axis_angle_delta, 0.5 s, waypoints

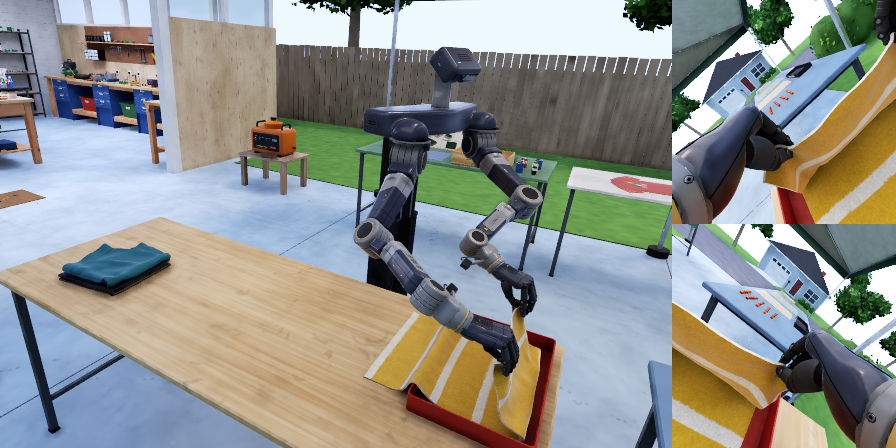R 604 -443 976, 39 19 -90, 81 39 43, 0, tips 19 50 121, 20 60 125, 4 44 124, -12 47 122, -28 49 109. L 521 -186 971, 43 0 -90, -90 0 -43, 0, tips 14 -40 124, 22 -49 125, 3 -49 126, -13 -47 122, -28 -49 109. Base. Camera 914 -1288 1627, -68 63 -37, 67 74 4

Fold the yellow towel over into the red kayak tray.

right position: -3.8 -1.2 -3.1; rotation: -0.42 0.90 -0.14 4.0; thumb: 0.3 3.0 -2.1; index: 0.0 -2.4 -1.1; middle: 0.2 -0.9 -0.6; ring: 0.0 0.0 0.0
left position: -3.6 -1.2 -3.1; rotation: 0.00 0.96 0.29 3.9; thumb: 0.8 -4.4 -2.7; index: -0.5 2.6 -1.5; middle: 0.3 1.4 -0.8; ring: 0.0 0.0 0.0; little: 0.0 0.0 0.0
base: 0.0 0.0 0.0
